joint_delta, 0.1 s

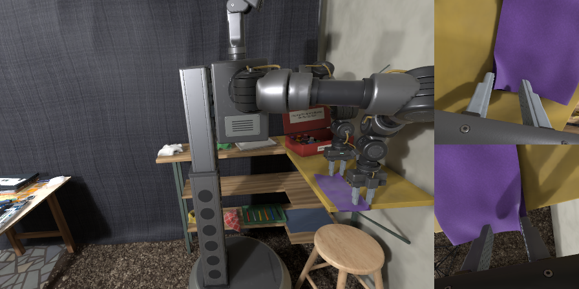R joints 90 26 -123 107 -58 -9 79, 460 -208 27, 0 0 -100, 100 -1 0, 37. L joints 90 -5 -123 88 -57 2 93, 468 4 27, -1 0 -100, -100 1 1, 34. Torso joints 748. Base. Camera -5 -902 548, -5 93 -36, 100 2 -8

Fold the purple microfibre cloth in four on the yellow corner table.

R520506509520485512513503 L518505514518488508510504 B500500500
